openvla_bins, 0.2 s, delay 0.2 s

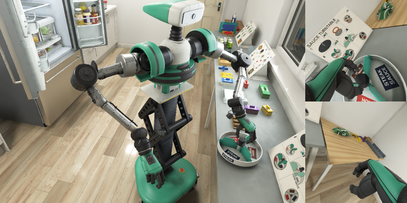R 18 350 904, 7 89 44, 49 36 -80, 29, tips 15 25 124, 23 69 125, 7 69 126, -10 40 66, -22 39 60. L 514 211 1167, -3 82 57, -75 -40 53, 42, tips 15 -19 124, 24 -75 125, 6 -76 126, -10 -41 66, -21 -39 60. Base. Camera 943, 2 -82 -58

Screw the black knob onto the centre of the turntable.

128 128 128 128 128 128 78 128 128 128 128 128 128 128 128 128 128 128 128 128 128 128 127 130 131 132 59 79 110 128 128 128 128 128 128 128 128 128 128 128 128 128 128 128 128 128 128
